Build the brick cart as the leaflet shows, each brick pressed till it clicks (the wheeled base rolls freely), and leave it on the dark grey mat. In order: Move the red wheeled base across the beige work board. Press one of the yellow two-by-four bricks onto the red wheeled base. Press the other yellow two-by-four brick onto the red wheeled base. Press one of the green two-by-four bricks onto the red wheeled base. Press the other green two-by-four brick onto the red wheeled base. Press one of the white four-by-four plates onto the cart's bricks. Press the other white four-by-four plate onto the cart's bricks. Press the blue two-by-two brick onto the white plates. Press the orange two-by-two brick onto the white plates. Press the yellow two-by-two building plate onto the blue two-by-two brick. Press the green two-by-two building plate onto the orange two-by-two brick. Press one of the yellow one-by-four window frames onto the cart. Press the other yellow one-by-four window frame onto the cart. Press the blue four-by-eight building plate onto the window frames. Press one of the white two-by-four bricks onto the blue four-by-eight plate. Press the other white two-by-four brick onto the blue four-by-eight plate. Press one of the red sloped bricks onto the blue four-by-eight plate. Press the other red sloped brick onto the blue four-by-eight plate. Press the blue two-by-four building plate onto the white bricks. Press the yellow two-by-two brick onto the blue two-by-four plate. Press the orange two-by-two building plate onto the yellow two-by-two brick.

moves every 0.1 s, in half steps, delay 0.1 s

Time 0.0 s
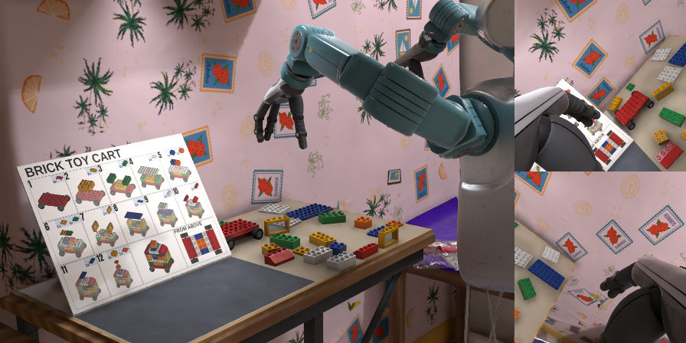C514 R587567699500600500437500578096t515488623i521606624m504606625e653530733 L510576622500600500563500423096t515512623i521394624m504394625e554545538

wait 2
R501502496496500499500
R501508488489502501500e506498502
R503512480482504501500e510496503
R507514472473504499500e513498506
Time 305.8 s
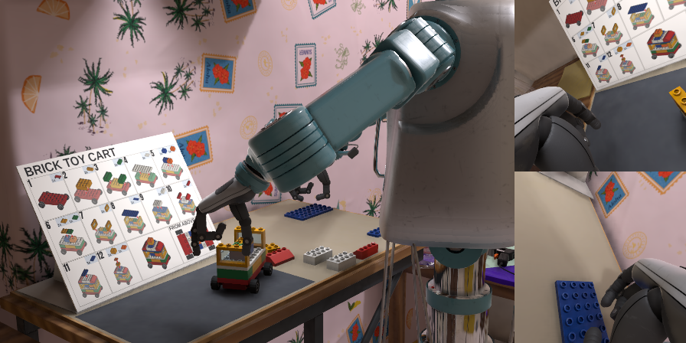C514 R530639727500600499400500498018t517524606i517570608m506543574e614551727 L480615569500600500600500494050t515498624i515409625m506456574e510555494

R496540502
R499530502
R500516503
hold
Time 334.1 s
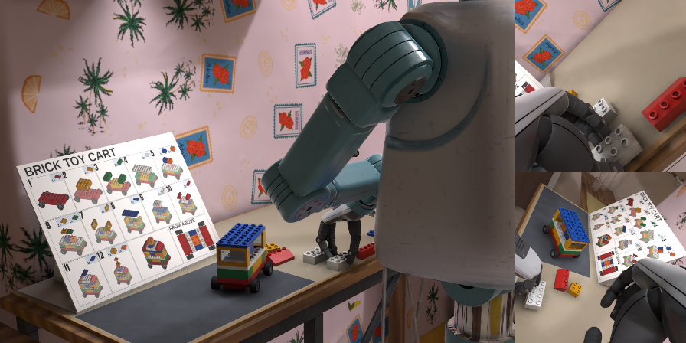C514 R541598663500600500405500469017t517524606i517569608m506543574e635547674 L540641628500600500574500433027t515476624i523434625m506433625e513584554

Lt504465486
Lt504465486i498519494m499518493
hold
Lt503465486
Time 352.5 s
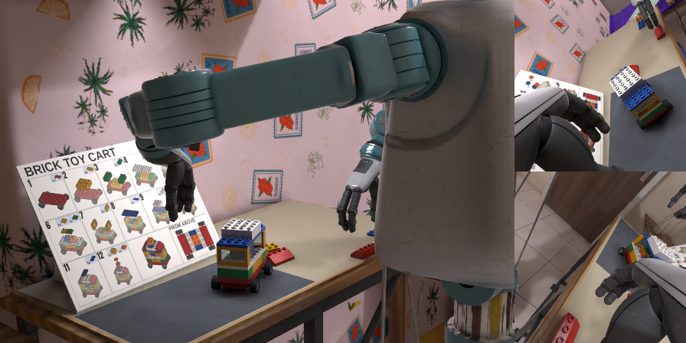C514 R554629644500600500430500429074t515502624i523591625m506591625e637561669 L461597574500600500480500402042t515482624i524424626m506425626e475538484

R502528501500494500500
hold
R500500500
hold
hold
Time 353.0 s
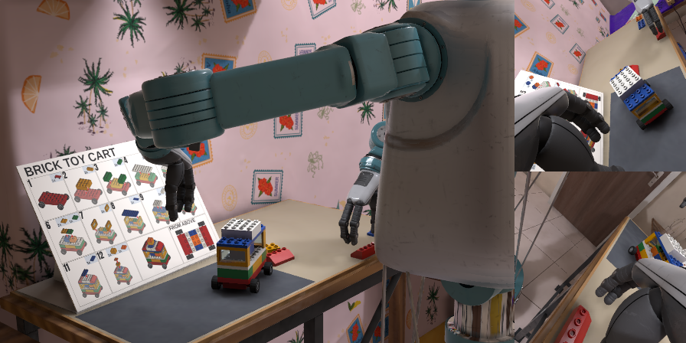C514 R554634644500600500433500426074t515502624i523591625m506591625e636564667 L461597574500600500480500402042t515482624i524424626m506425626e475538484

R503514502500498500500
R509534505
R508542503501498498500
R504536501
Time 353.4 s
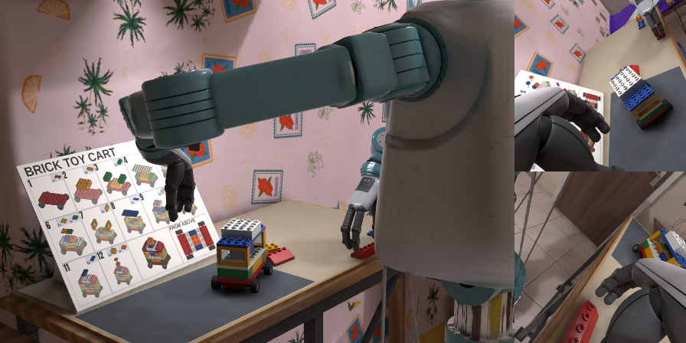C514 R556639645500600500434500425074t515502624i523591625m506591625e636565667 L461597574500600500480500402042t515482624i524424626m506425626e475538484

R502522501
hold
hold
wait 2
Rt500506500i501494500m501495500
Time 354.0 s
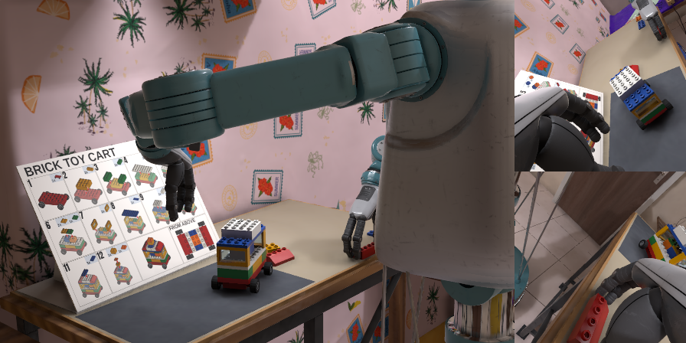C514 R556643645501600500434501425074t515502624i523591625m506591625e635567665 L461597574500600500480500402042t515482624i524424626m506425626e475538484

hold
Rt500507500i500494500m500495500
Rt500506500i500494500m500495500
Rt500505500i500494500m500495500
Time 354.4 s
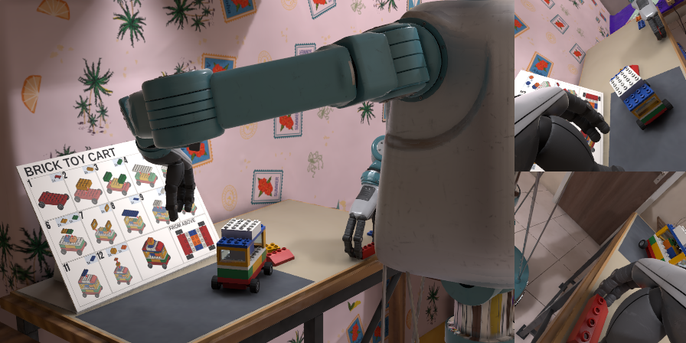C514 R556643645501600500434501425063t515508624i524585625m506586625e635567666 L461597574500600500480500402042t515482624i524424626m506425626e475538484

Rt500500501i500499500m500495500
Rt501511500i499495500
Rt502527496i499489499m500490498
Rt503541491i498482498m499484497
Ri499481498m499483496
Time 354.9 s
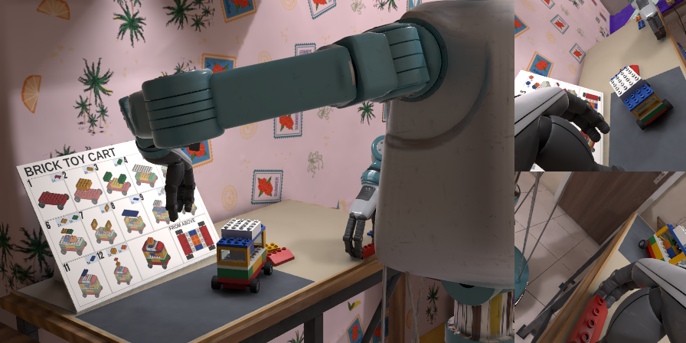C514 R556643645501600500434501425059t515510624i524583625m507584625e635567666 L461597574500600500480500402042t515482624i524424626m506425626e475538484

Rt503540490i498479497m499480495
Ri499478497
hold
hold
hold
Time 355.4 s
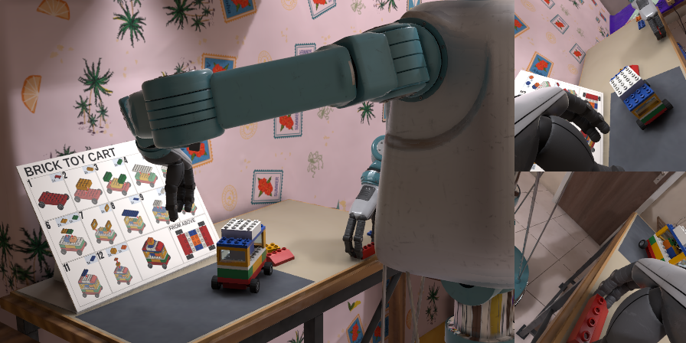C514 R556643645501600500434501425057t515511624i524583625m506584625e635567666 L461597574500600500480500402042t515482624i524424626m506425626e475538484

R489474494500508500500
R475450490500516500500
R455448483500530500500
R439458475500540500500
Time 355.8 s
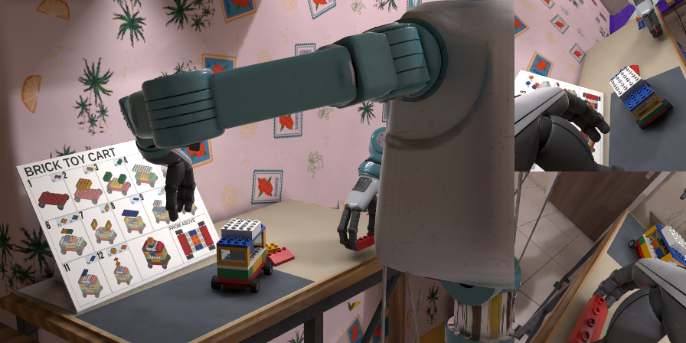C514 R552636644501600501428501430057t515511625i524583625m506584625e635566666 L461597574500600500480500402042t515482624i524424626m506425626e475538484

R418458466500546500500
R404454460499548502500
R398450458499548502500
R398450461500548500500
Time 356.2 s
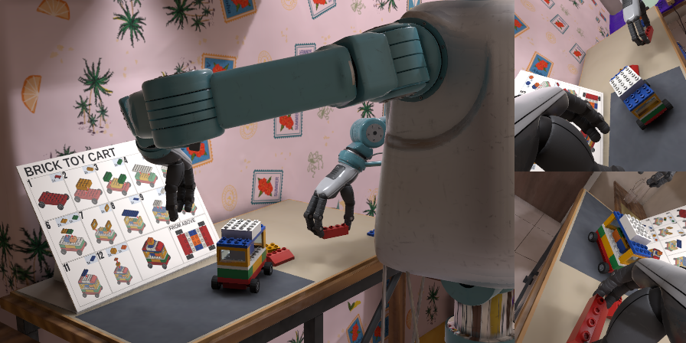C514 R534627637501600500409501458057t515511625i524583625m506584625e626568666 L461597574500600500480500402042t515482624i524424626m506425626e475538484

R398448461500548500500
R398450461500546500500e399514466
R400452459500546500500e394506460
R404452460500546500500
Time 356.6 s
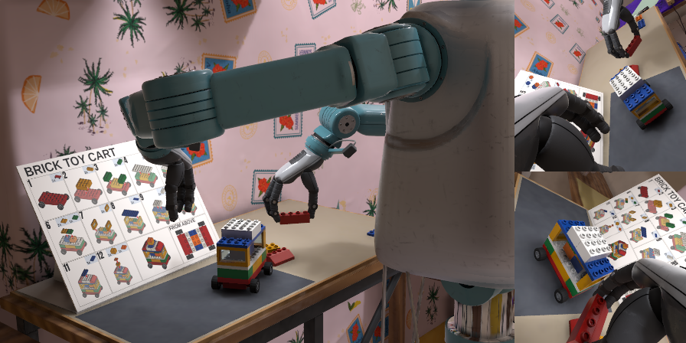C514 R513616628501600500400501490057t515511625i524583625m506584625e606573660 L461597574500600500480500402042t515482624i524424626m506425626e475538484

R413456465502542501500
R425466469502536501500
R445486477500532500500
R464506484500526500500
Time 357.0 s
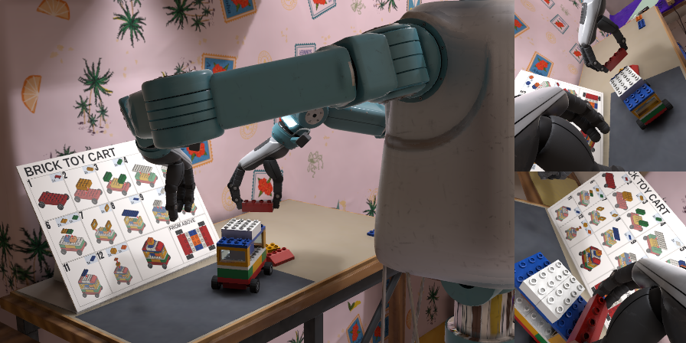C514 R495608621501600499402501520057t515511625i524583625m506583625e586572649 L461597574500600500480500402042t515482624i524424626m506425626e475538484

R482510494502516501500
hold
hold
hold
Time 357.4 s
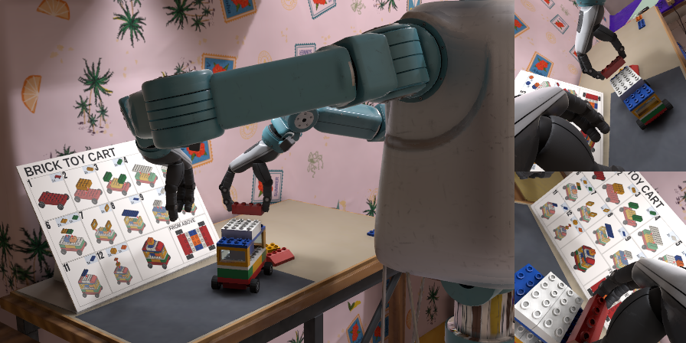C514 R492609620501600500404501529057t515511625i524583625m506583625e580572644 L461597574500600500480500402042t515482624i524424626m506425626e475538484

hold
R500506500
R499512502
R499522502
R500526500
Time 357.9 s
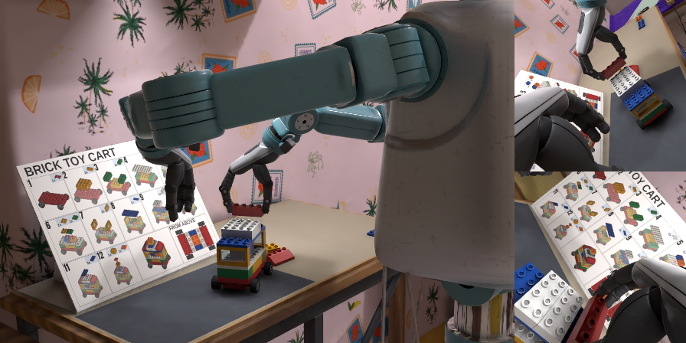C514 R492610620501600500404501529057t515511625i524583625m506583625e581573644 L461597574500600500480500402042t515482624i524424626m506425626e475538484

R500522497
R500514497
R500508497
R500506497
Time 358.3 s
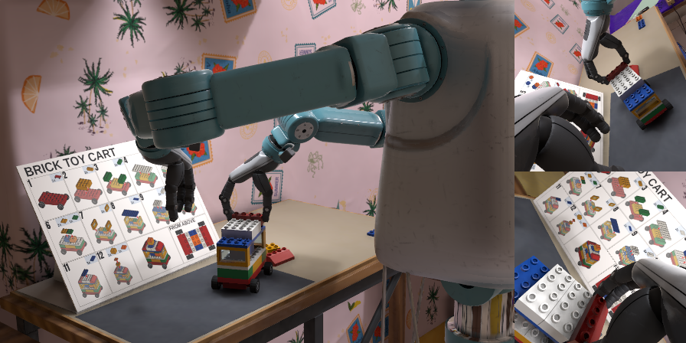C514 R492615620501600500404501529057t515511625i524583625m506583625e581574643 L461597574500600500480500402042t515482624i524424626m506425626e475538484

R500506497
R497506498
R498506499
R500506500
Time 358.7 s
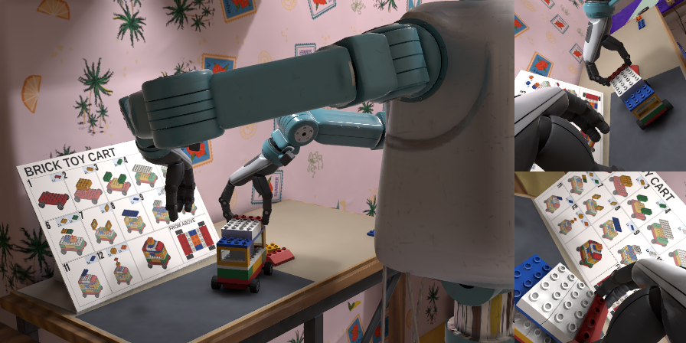C514 R491616619501600500404501529057t515511625i524583625m506583625e581575642 L461597574500600500480500402042t515482624i524424626m506425626e475538484

hold
hold
R500514500
R500522500
